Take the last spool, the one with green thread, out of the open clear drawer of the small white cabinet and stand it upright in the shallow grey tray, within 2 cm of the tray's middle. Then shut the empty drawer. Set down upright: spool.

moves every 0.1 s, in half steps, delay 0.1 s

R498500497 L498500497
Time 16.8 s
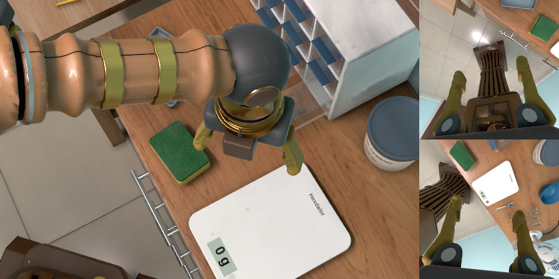C569 R499671310499600498596501472100e432589282 L415684351500600500596500471100e339625345

R500502500500498500500 L499498496
R503510508500496500489
R508524524500490500500
R513540540502482499488
R520558558502474499500
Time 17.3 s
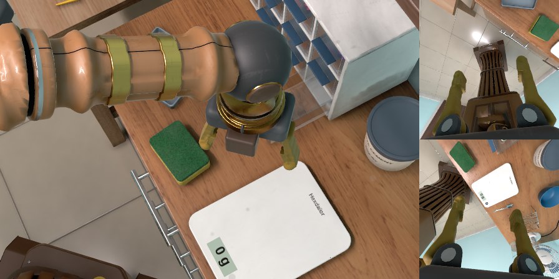C569 R500674313499600498597501475086e433590283 L415683351500600500596500471100e339625345

R524572570502470499488
R525580579502466499500
R526584583503466500488e569580573
R526584583503464500500
R526584583504464499490
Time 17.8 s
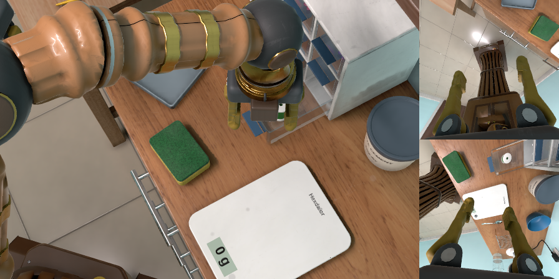C569 R505690330499600498600501498057e444598292 L415684351500600500596500471100e339625345

R527584580504466499500
R526586576504468499493
R526588566503472498500
R523590556503476498500
R518582539503484498500
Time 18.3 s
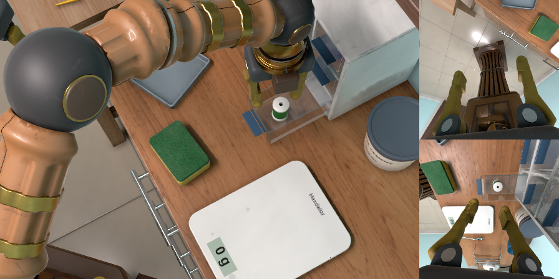C569 R511709347499600499597501523042e456614303 L415684351500600500596500471100e339625345

R513570523503490500500
R507548510
R504530502
hold
hold
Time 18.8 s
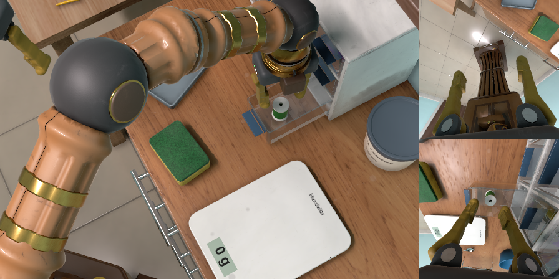C569 R513722352499600499596501529042e462626307 L415684351500600500596500471100e339625345

R499500496
hold
hold
hold
hold
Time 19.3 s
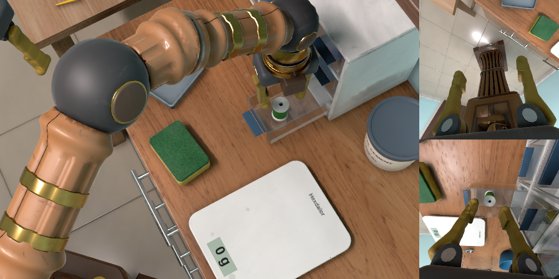C569 R513722352499600500596501529042e462626307 L415684351500600500596500471100e339625345

R496498495
R497496492
hold
hold
hold
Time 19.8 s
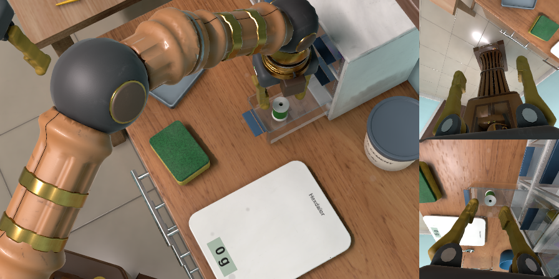C569 R513722352499600500596501528042e462626307 L415684351500600500596500471100e339625345

hold
R498506497e503544518
R499518496
R499538496
R499552496
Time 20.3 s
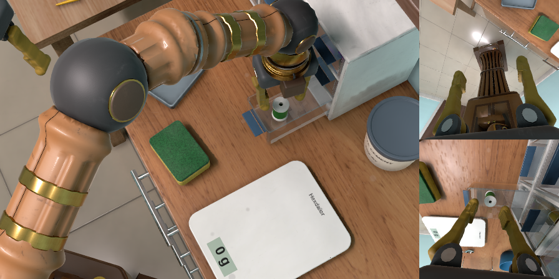C569 R513724352499600500596501529042e462627308 L415683351500600500596500471100e339625345

R499554496
R499548496
R498536497
R498526497
R496516495
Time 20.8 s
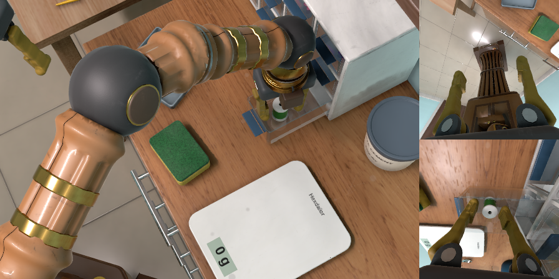C569 R513734352499600500596501528042e464634309 L415684351500600500596500471100e339625345

hold
hold
R499496496502500499460
R499496496502500499460
R499496496500500500460
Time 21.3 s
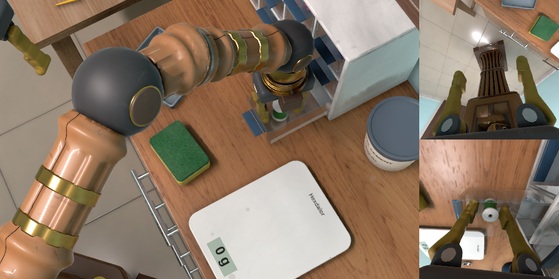C569 R513736352500600500596500529035e465635310 L415684351500600500596500471100e339625345

R499498496500500500500
hold
hold
hold
hold
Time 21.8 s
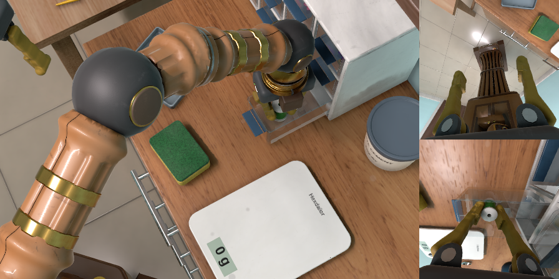C569 R514736352500600500596500529018e465635310 L415684351500600500596500471100e339625345

R496488495
R496474495
R496446495
R494426495
R489412496e482484503
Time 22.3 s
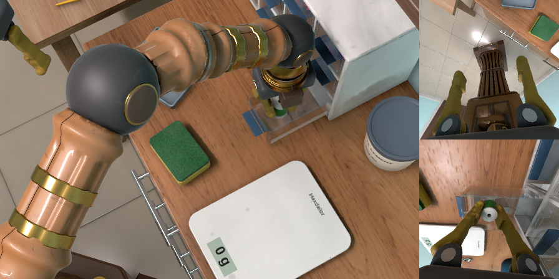C569 R513731352500600500596500529018e464632309 L415684351500600500596500471100e339625345

R483414498
R469434509
R452462519
R427492533
R409510542
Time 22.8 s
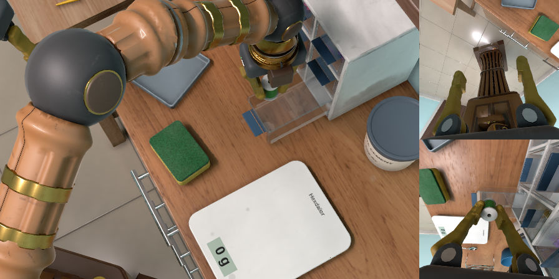C569 R507717354500600500596500529018e457622308 L415684351500600500596500471100e339625345

R395522548
R391526552
R391526552
R391528552e446560542
R394530549e449564539
